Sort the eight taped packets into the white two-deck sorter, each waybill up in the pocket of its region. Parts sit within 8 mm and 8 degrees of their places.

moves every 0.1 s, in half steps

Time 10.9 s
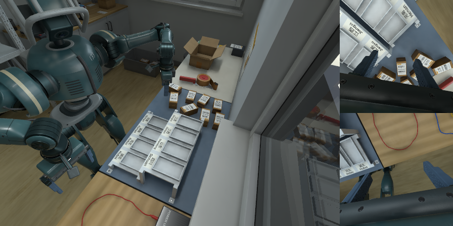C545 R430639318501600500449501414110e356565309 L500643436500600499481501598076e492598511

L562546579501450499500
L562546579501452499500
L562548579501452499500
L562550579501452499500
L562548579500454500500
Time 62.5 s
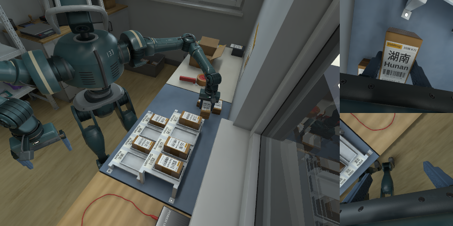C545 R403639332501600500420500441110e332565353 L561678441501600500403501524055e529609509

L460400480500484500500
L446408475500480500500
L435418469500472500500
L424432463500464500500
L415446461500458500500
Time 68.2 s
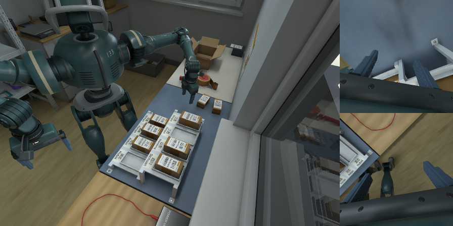C545 R403639332501600500420501441110e332565353 L535670453499600500546501411076e520607525

Re497504500 L585516579501454499500e465506541
L584518578501456499500
L584520578500460500500
L581526578500464500500
L581530575501466499500
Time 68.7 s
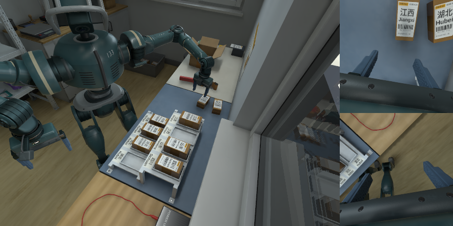C545 R403639332501600500420501441110e332565353 L557676474499600500576501434076e513607533

L569536564501472499500
L557542554501480499500
L535538532501490499500
L517530514
L506516503499498499500
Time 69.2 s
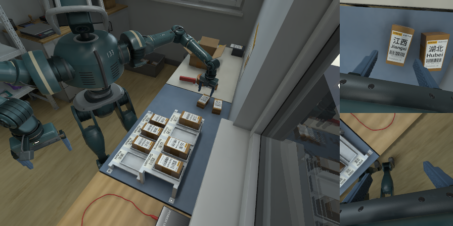C545 R403639332501600500420501441110e332565353 L568685483499600501583501445076e515607531

hold
L499500501500500500500
hold
L501504499
L504520499
L507540499
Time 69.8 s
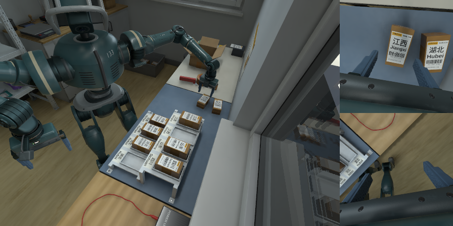C545 R403639332501600500420501441110e332565353 L568687484499600500583501445076e515607530

L506554500
L503560500
L500550500
L500534500500498500476
L500520500
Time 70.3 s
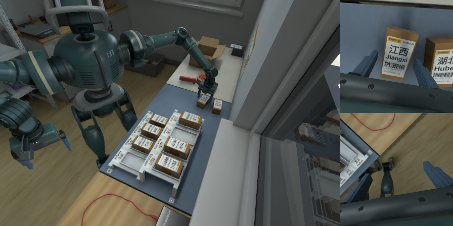C545 R403639332501600500420500441110e332565353 L569700483499600501584501445076e519608526

L500512500
hold
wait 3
L500500500500500500496
hold
hold
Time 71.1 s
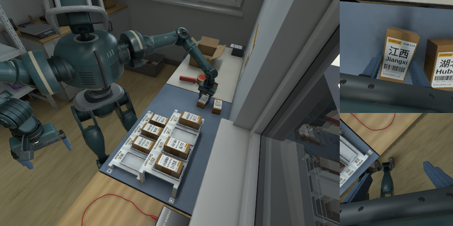C545 R403639332501600500420501441110e332565353 L569701483499600501584501446055e520608525

L499486499500502500500
L497468494500504500500
L490442479500510500500
Re501500499 L483422463500518500500e484502518
L476414445500528500500
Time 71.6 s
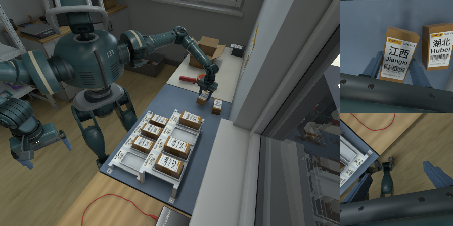C545 R403638332501600500420500441110e332565353 L567688478499600501578501438055e517608528

L470420431500538500500
L465428422500546500500
L462434417499550501500
L459440414499554501500
L459444411500556500500
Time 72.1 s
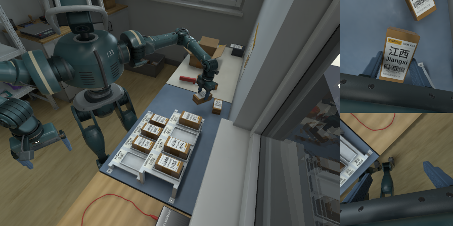C545 R403639332501600500420500441110e332565353 L556670457500600501544501410055e520607524

L459446408500556500500
L457448407499556501500
L459452408499552501500
L457454407500550500500
Re500500500 L456456405500546500500e534482421
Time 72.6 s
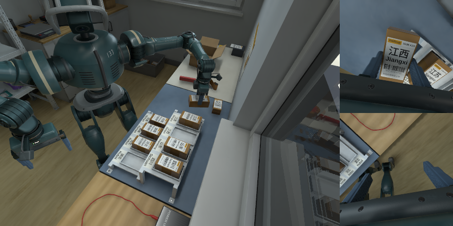C545 R403638332501600500420500441110e332565353 L545657433500600501497501400055e530606509

L457458404500542500500e531476412
L457460404500536500500
L456464402499532501500
L456470402499526501500
L453476400500522500500
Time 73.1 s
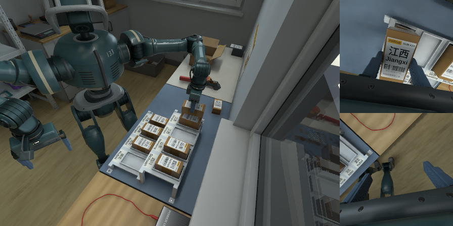C545 R403638332501600500420500441110e332565353 L533647407500600501468501405055e536601485

L452488398500516500500
L453502402500512500500e494488401
L463528421500508500500
L474546443499506499500
L487546470
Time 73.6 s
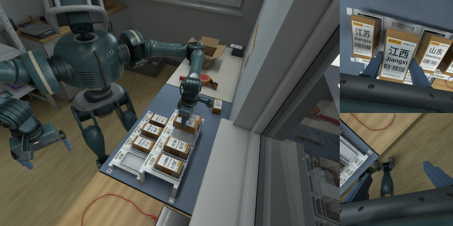C545 R403639332501600500420500441110e332565353 L523653387501600502459502409055e535600462

L497532489
L499516499
hold
hold
hold
L503518500
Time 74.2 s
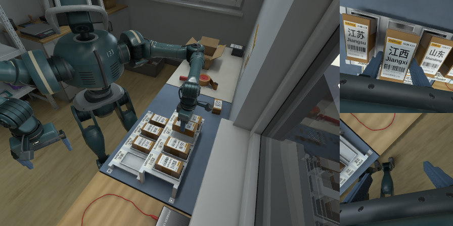C545 R403639332501600500420501441110e332565353 L523656386501600501459501409055e535602461

L504540501500498500500
L503554503
L500554503
L499548501
L499538499
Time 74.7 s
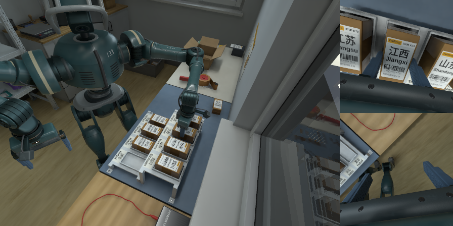C545 R403639332501600500420501441110e332565353 L523668387501600501460501408055e535607461

L500524497
L500512500500500500521
hold
L500504500
hold
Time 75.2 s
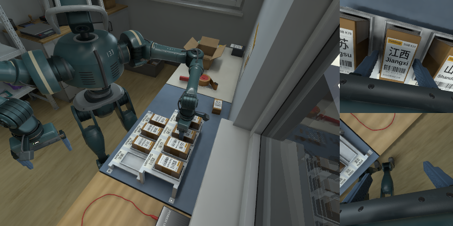C545 R403639332501600500420501441110e332565353 L523672387501600501460501408076e535609460

hold
hold
L500486500
L501468501
L504440504499504501500
L511422514500508500500
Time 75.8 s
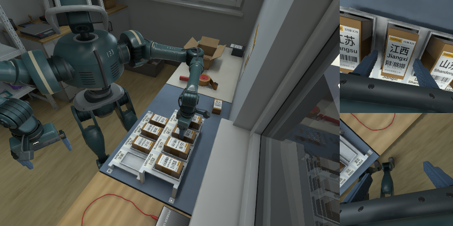C545 R403639332501600500420501441110e332565353 L524665387500600501459501409076e535606461

L530424538500522500500
L548446562500538500500
L559472579501552501500e506486582
L565494585501560501500
L567508586501564501500
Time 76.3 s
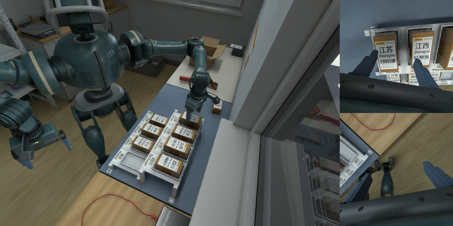C545 R403639332501600500420501441110e332566353 L536653403501600501430501429076e536602478

L567516586501566501500
L567522586501564501500
L567526583500562500500
L565528585500558500500
L565528585500554500500
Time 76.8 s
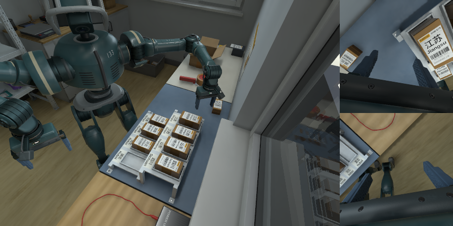C545 R403638332501600500420501441110e332566353 L554659425501600500403501477076e534606498

L567526586501548501500
L567526583500544500500
L565528582500538500500
L565530585500532500500
L564532583500526500500
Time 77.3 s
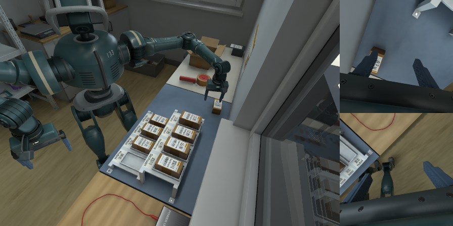C545 R403639332501600500420501441110e332566353 L571666447501600500401501514076e529608510

L564536581500522500500
L562542579500516500500
L559546576500512500500
L548552565500508500500
L537554548
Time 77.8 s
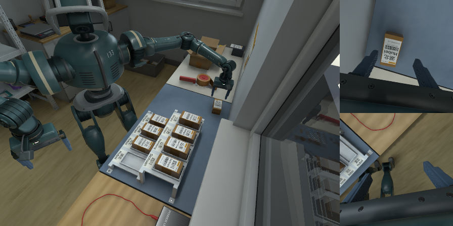C545 R403638332501600500420501441110e332566353 L587678467501600499404501527076e528609513

L520544525500502500500
L508530511e506500492
L503516503e506496494
hold
hold
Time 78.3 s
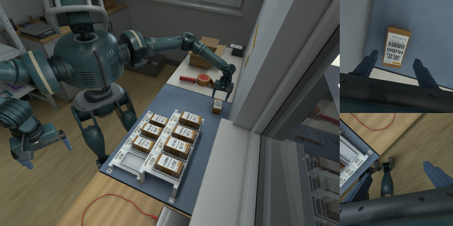C545 R403639332501600500420501441110e332565353 L590685471501600499404501528076e529610511

hold
L503520500
L506540500
L504558499
L503560500
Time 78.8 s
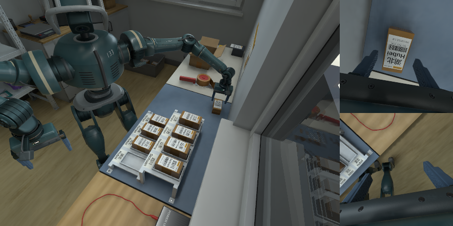C545 R403639332501600500420500441110e332565353 L591692470501600499404501528076e530611508

L500550500
L499534501500500500476
L499520501
L500510500
hold
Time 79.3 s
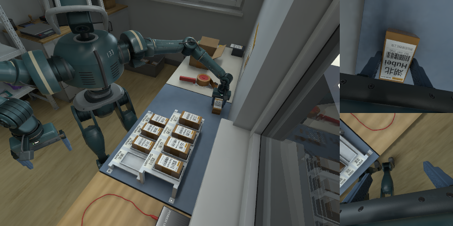C545 R403638332501600500420501441110e332565353 L591701470501600500404501528056e531614505

L500502500
hold
L500502500501500499496
hold
L500502500500500500500
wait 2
L500488500
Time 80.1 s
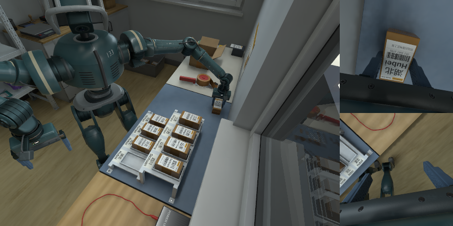C545 R403639332501600500420501441110e332565353 L591701470501600500404501528055e531614505

L499470499
L494440494500502500500
L487414487500504500500
L477402477500506500500
L467402470500508500500
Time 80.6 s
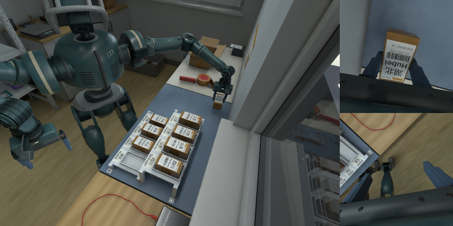C545 R403638332501600500420500441110e332565353 L588684468501600500405501531055e528610511

L455410460500512500500
L445418453500516500500
L436428445500520500500
L431438439500522503500
L426450435500524503500
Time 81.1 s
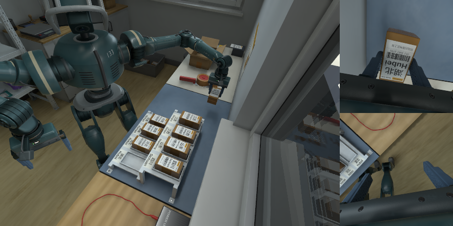C545 R403639332501600500420500441110e332565353 L573663455501600500411501545055e526607516

L424456432500528500500
L422462431500530500500
L421468429499532501500
Re500500500 L419476428500534503500e517488466
L416480428500536503500
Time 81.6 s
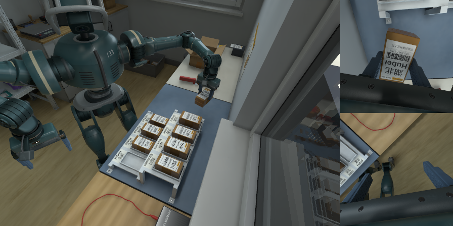C545 R403639332501600500420500441110e332565353 L554655439501600499424502565055e529606510

L419482428500536500500
L416486428500536500500
L416490428500538500500
L416492428499538501500
L418494427499538501500
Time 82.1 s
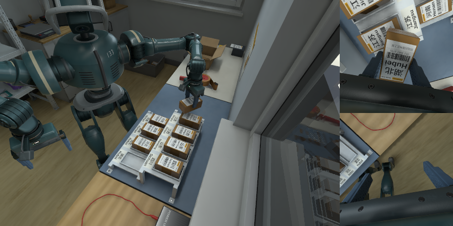C545 R403639332501600500420500441110e332565353 L530651419501600499453501588055e534603494

L418494427499538501500e513484417
L418496427500538500500
L416498428500538500500
L415500427500538503500
L418500427499536501500
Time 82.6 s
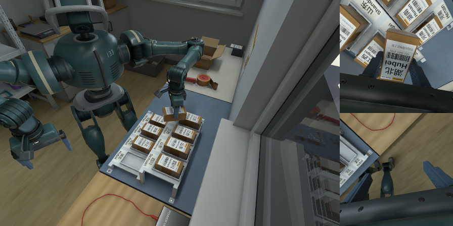C545 R403639332501600500420500441110e332565353 L508650400500600499486501599055e536601470

L418502427499536501500
L418504427500534500500e474490398
L416506428500534500500
L418508427499532499500
L418514427499530501500
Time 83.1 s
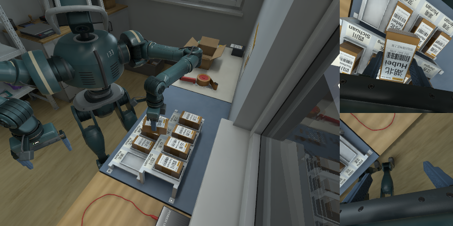C545 R403639332501600500420500441110e332565353 L488651383500600500514500599055e529599443

L418520429499528501500
L421528432499526501500
L425538434500522500500
L436558445500518500500
L453576459497512500500
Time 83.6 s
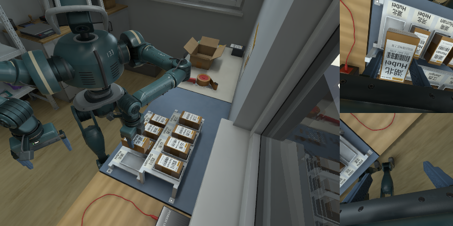C545 R403639332501600500420500441110e332565353 L465660364500600500538500592055e514604422

L476584479497506500500
L494580494
L501560501
L501536501
L500516500
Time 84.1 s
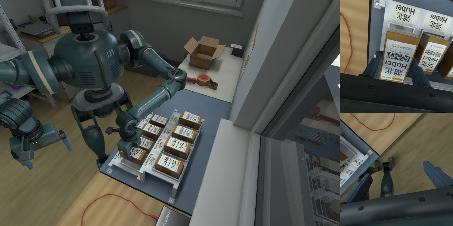C545 R403639332501600500420500441110e332565353 L462678361500600499541501591055e511613419

hold
hold
hold
L501518501
L501536501
